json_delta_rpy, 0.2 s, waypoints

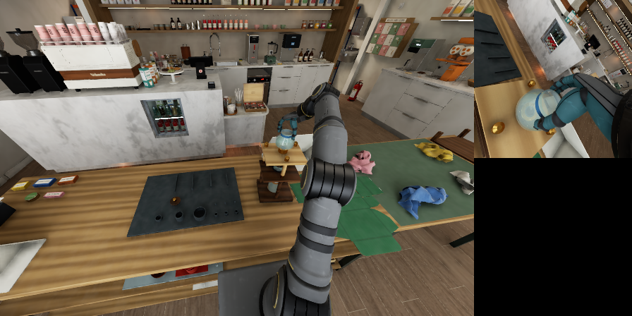R 570 -155 1199, -2 -1 -100, 92 38 -2, 64, tips 12 1 104, 20 77 105, 5 77 106. Base. Head -9 41. Camera 23 146 1571, 74 -11 -66, -15 -99 0

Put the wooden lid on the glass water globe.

{"arm": {"position": {"x": 0.2, "y": 2.2, "z": 19.7}, "thumb": {"thumb_x": 0.4, "thumb_y": -0.5, "thumb_z": 0.0}, "index": {"index_x": -0.1, "index_y": 0.4, "index_z": 0.0}, "middle": {"middle_x": -0.1, "middle_y": -0.2, "middle_z": 0.0}}, "head": {"pan": 0.1, "tilt": 0.0}}
